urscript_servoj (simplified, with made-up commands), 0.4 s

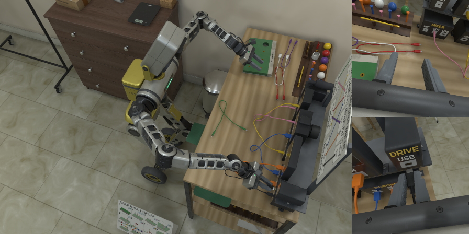R joints 110 42 -123 71 70 -30 -129, 711 -321 988, 82 -2 -57, -2 -100 0, 15. L joints 74 83 -67 122 54 -54 -132, 512 347 1006, 82 -2 -57, -2 -100 0, 45. Torso joints 346. Base. Camera 582 -847 2292, -26 47 -84, 93 37 -7
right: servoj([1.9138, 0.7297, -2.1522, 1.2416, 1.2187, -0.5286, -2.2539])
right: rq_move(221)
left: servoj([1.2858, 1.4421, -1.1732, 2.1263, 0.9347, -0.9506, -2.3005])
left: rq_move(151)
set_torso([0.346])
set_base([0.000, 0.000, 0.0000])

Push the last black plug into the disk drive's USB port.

right: servoj([1.8763, 0.6756, -2.1321, 1.1322, 1.3037, -0.5123, -2.3456])
right: rq_move(254)
left: servoj([1.2855, 1.4413, -1.1737, 2.1250, 0.9346, -0.9503, -2.3009])
